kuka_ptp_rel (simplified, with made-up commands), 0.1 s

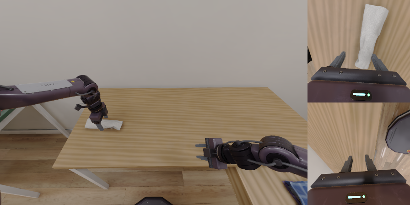R joints 84 94 -112 140 -37 -19 27, 357 -216 930, 40 34 -85, -91 0 -42, 38. L joints 101 41 -126 80 -63 14 39, 545 303 899, -1 0 -100, 100 2 -1, 82. Torso joints 768. Base. Head 0 45. Camera 136 -1 1481, 70 0 -71, 0 -100 0

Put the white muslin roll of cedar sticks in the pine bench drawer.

R: PTP_REL {A1 -0.20, A2 -0.03, A3 -0.21, A4 -0.12, A5 0.39, A6 -0.11, A7 -0.32}
L: PTP_REL {A1 -1.14, A2 -0.83, A3 0.45, A4 -2.98, A5 -0.08, A6 0.61, A7 -1.76}
SET_torso({t1 1.5})
